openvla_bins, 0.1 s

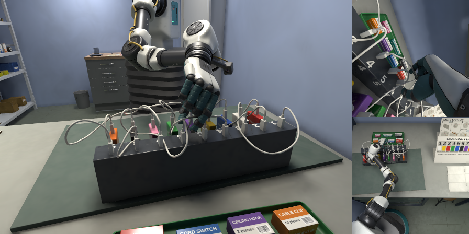R 26 11 435, -44 90 5, 37 24 -90, 28, tips 15 17 124, 16 77 125, 6 44 74, -10 41 66, -22 39 60. Base. Camera 347, -2 -92 -39

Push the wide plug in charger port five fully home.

131 126 128 128 129 128 85 128 128 128 128 128 128 128 128 128 128 128 128 128 128 128 128 128 128
